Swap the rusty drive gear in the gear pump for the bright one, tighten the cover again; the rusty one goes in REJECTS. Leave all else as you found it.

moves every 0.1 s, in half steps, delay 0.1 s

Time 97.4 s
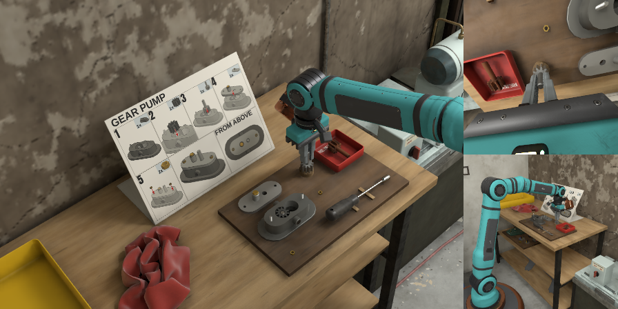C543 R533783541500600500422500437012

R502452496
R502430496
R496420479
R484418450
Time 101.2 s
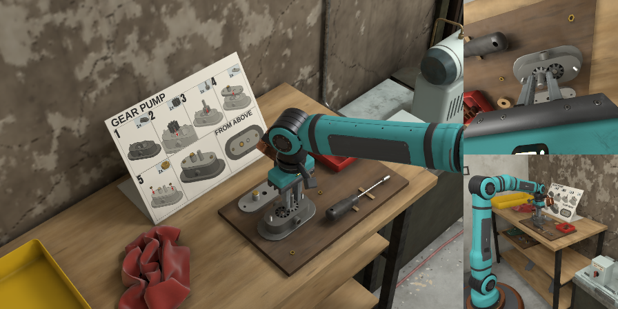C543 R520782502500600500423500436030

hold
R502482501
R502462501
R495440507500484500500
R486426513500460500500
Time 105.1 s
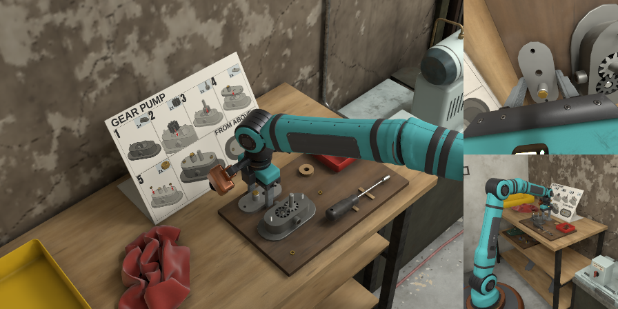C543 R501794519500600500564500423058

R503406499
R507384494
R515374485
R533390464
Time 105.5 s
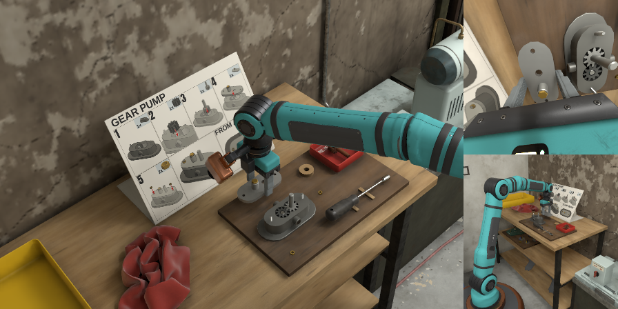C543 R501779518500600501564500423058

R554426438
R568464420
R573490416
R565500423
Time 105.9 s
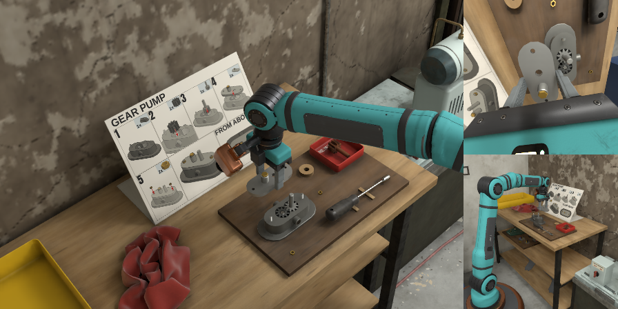C543 R510771508500600501564501423058

R552502437
R538500457
hold
R511496489
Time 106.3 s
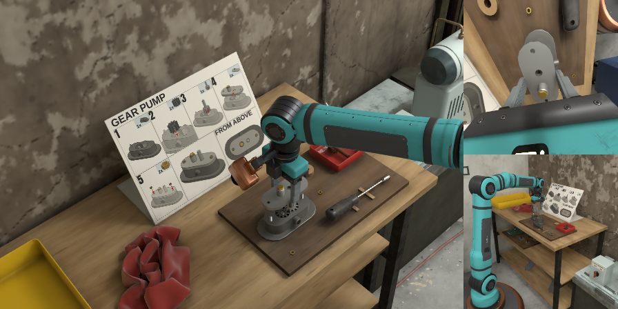C543 R517772500500600501564501423058

hold
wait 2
R501496498
R501502498
R500506500
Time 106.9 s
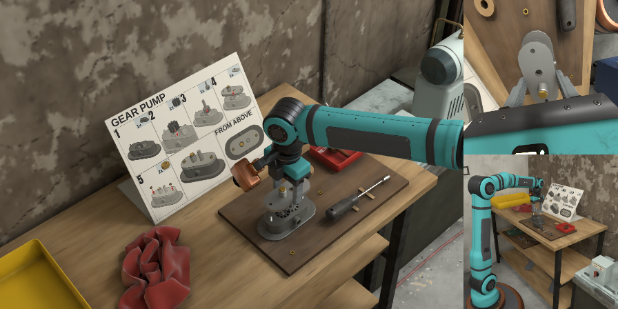C543 R517772499500600501564500423058

R502510501
R502510501
R503510499
R503510499
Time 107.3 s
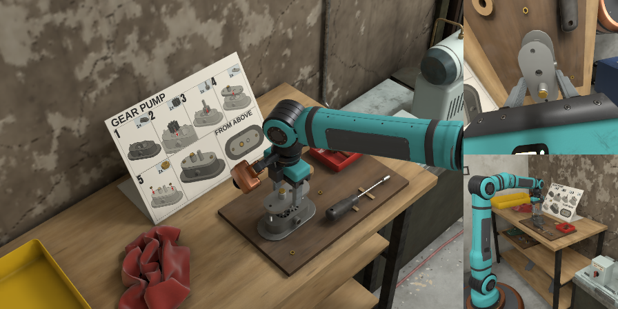C543 R517774499500600501564500423058

R503512499
R501512498
R501510498
R501510498
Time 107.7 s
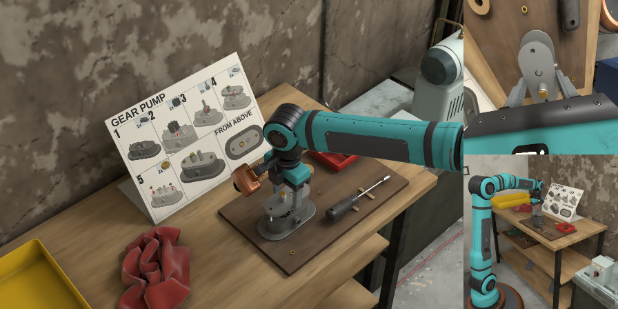C543 R517777499500600500564500423058

R503510499
R503510499
R503510499
R503510499
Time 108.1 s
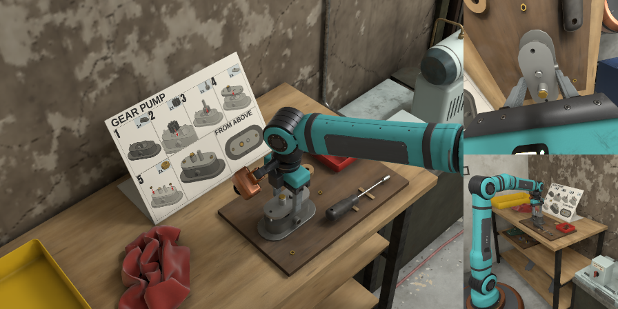C543 R517779499500600501564500423058

R503510499
R500510500
R500510500
R500510500
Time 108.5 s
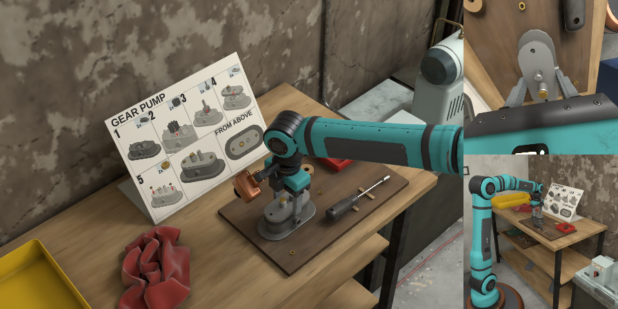C543 R517782499500600500564500423058

R503510499
R503510499
R503508499
hold
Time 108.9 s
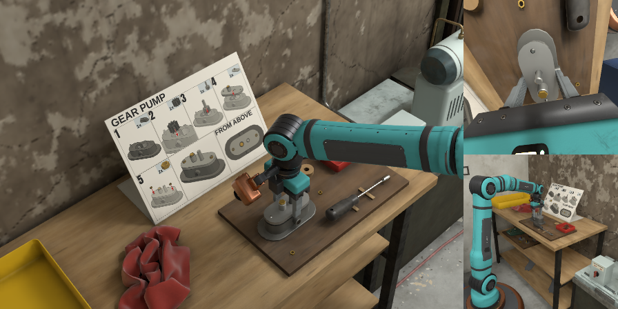C543 R517784499500600501564500423058

hold
R501496498499500502514
R501500498
hold
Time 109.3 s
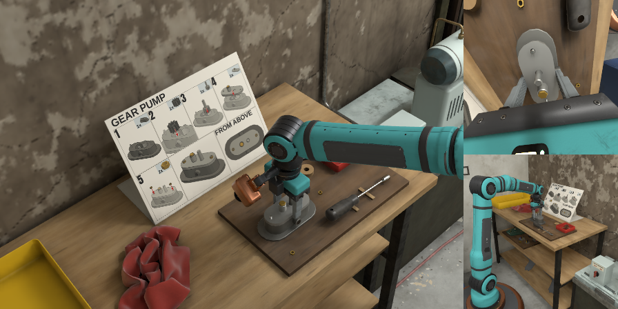C543 R517785499500600500564500423072

hold
hold
R502484501
R502460501
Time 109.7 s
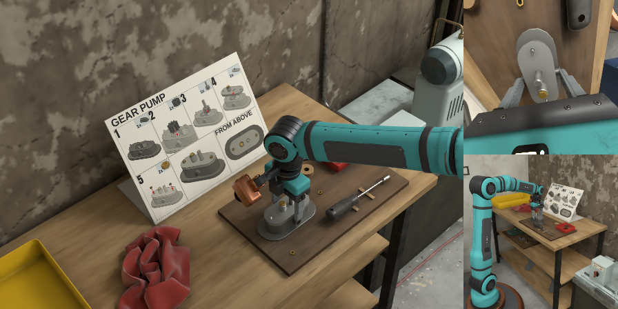C543 R517785499499600500564500423072

R503432493
R504408480
R505416448
R506446409501500498460
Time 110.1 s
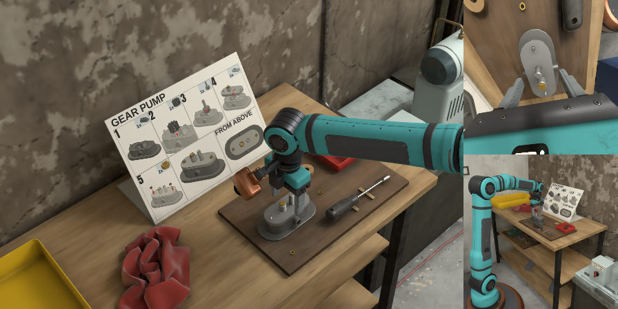C543 R517775498499600500564501423072

R507486379501500498460
R508518367500500500460
R507548386500502500476
R505574417
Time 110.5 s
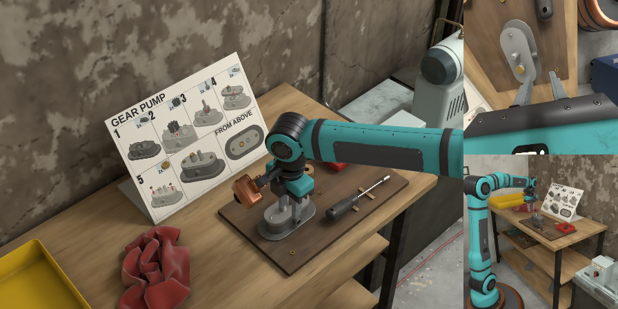C543 R518773481500600501564501423021

R504586454
R502582479
R503558493497500501500
hold
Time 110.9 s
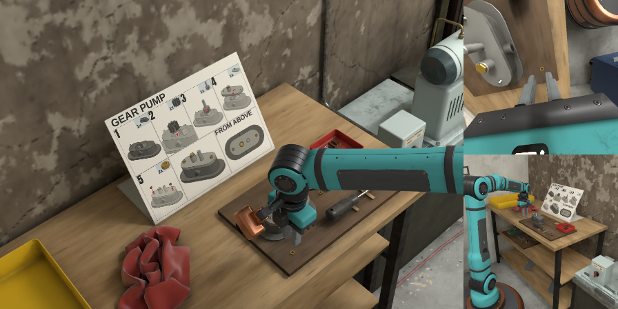C543 R518785473500600501563501422021

R503512499
hold
hold
hold
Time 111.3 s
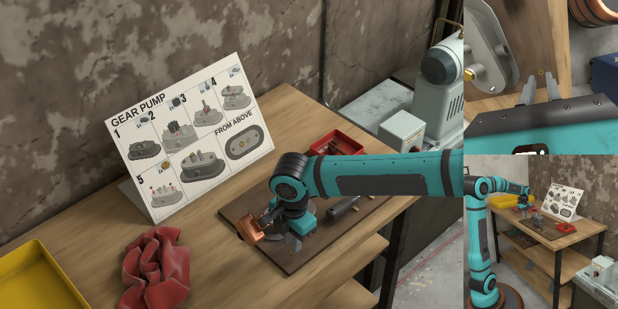C543 R518788472500600500563500422021

R503514499500502500500
R503530499500506500500
R503538499
R503536499
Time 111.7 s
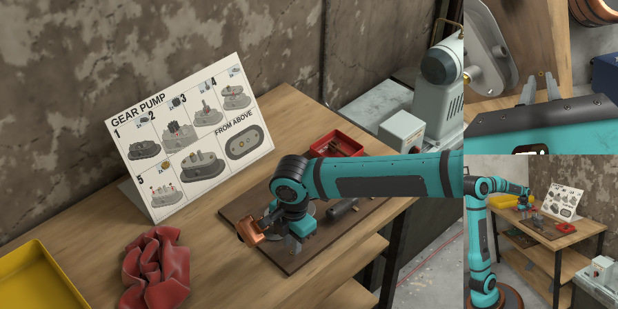C543 R518792472500600500561500421021

R503522499
hold
hold
hold
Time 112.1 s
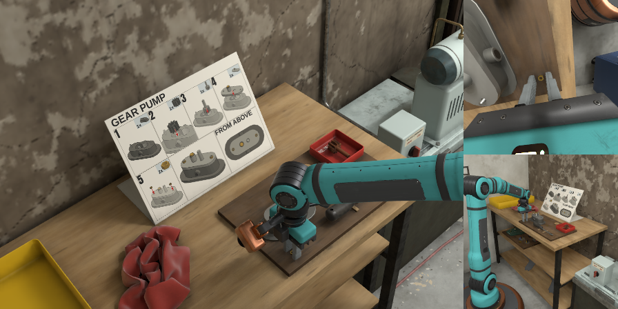C543 R518795472500600500561500421021

hold
R502498501500500500479
hold
hold
hold
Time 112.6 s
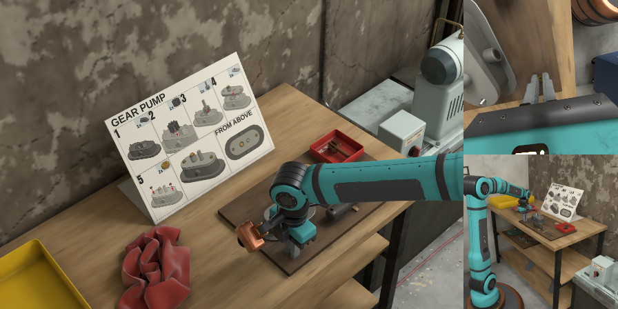C543 R518795472500600500561500421009

R503486499
R503468499500496500500
R502440501500494500500
R498414504500490500500
R486408522500488500500
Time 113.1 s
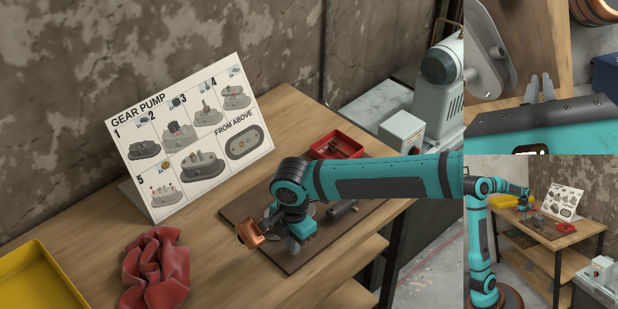C543 R518788473500600500563500422009

R468424550500484500500
R454452574500484500500
R445482585500486500500
R450498579500490500500
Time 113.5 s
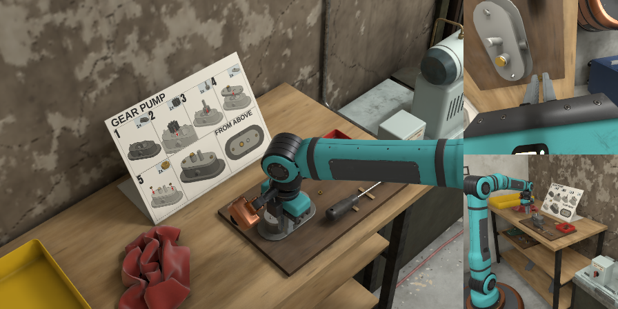C543 R512779481500600499569500428009

R459504565502492501500
R472504545
R485500526
hold
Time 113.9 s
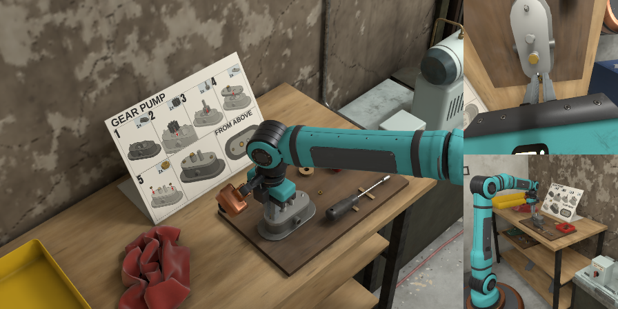C543 R507780490500600500572500430009

hold
hold
hold
R503500499500460500500
R505504498500420500500
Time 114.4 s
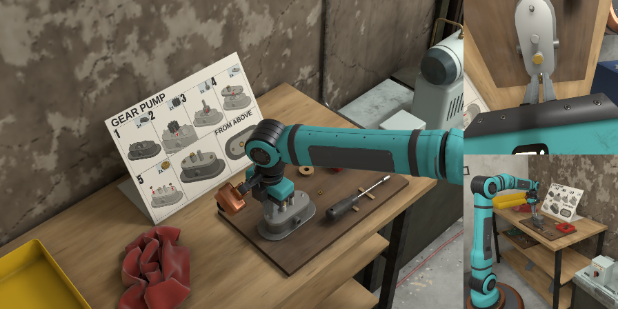C543 R506780491500600500573500432009

R505504498500380500500
R505504498500362500500
R503502499500354500500
R503502499501350498500
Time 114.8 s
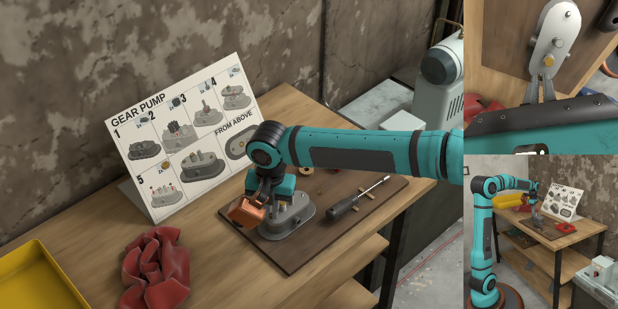C543 R507781490499600500600501494009

R500502500501348498500
R500502500501348498500
R500502500500380500500
R503500499500424500500
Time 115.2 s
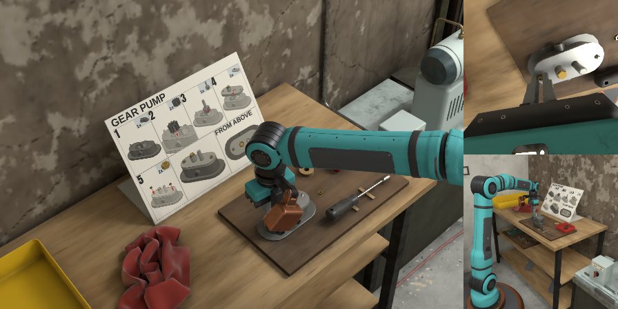C543 R506781491500600500574500567009

R503500499
R503500499
hold
hold
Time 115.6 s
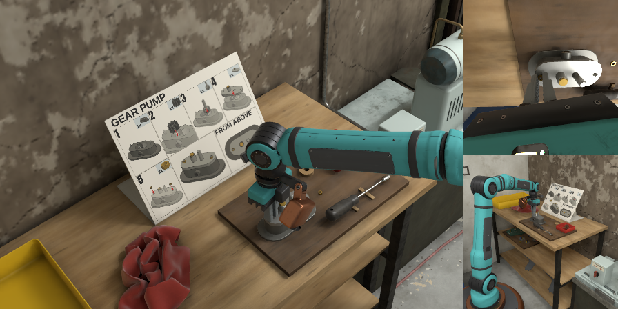C543 R507782491500600500563500577009

R503500499500546500500
R503500499500590500500
R503500499500630500500
R503500499500644500500
R503500499500650500500
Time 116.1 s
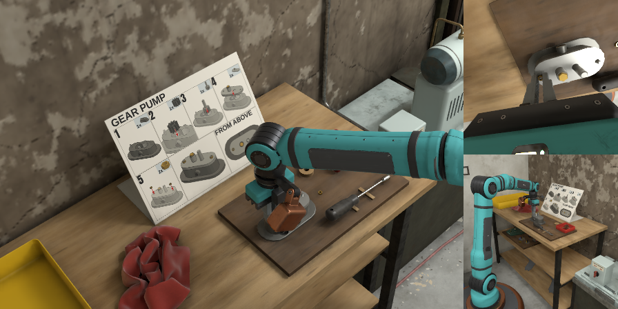C543 R507782490500600501591500543009

R503500499500650500500
R503500499499652502500
R503500499499650502500
R503500499499652502500
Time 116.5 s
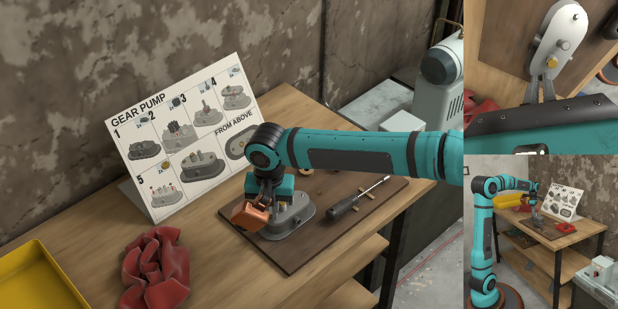C543 R506782490500600500593500464009

R504500500500650500500
R504500500500652500500
R504500500500652500500
R504500500500652500500
